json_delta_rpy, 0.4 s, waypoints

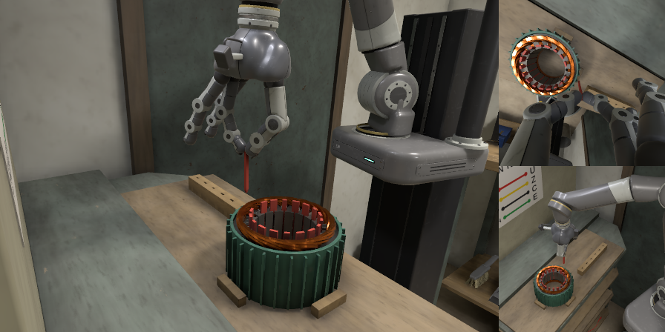R 519 190 219, 5 -6 -100, 62 -78 8, 0, tips 0 -12 175, 30 94 177, 0 10 178, -30 96 176. Camera 713 689 363, -35 -88 -33, -93 36 3

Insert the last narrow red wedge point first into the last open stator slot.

{"arm": {"position": {"x": -3.3, "y": 39.2, "z": -0.7}, "rotation": {"roll": 0.1, "pitch": -0.4, "yaw": -3.6}, "thumb": {"thumb_x": 0.0, "thumb_y": 8.8, "thumb_z": -3.8}, "index": {"index_x": 0.0, "index_y": -0.1, "index_z": 0.1}, "middle": {"middle_x": 0.0, "middle_y": -13.2, "middle_z": -6.0}, "ring": {"ring_x": 0.0, "ring_y": 0.5, "ring_z": -0.1}}}
